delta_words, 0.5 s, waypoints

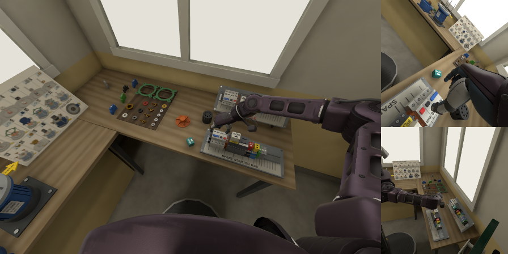R 129 523 330, -1 100 0, -99 -1 10, 38, tips 12 5 104, 12 74 105, 5 37 62, -9 34 53, -19 33 48. Base. Camera 666, 0 83 56, 100 0 0

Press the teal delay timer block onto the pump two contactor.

R left 129 down 76 away 10 tipaway 1 ccw 30 open 1t500500500i500500500m500500500r500500502l501500501 B500500500
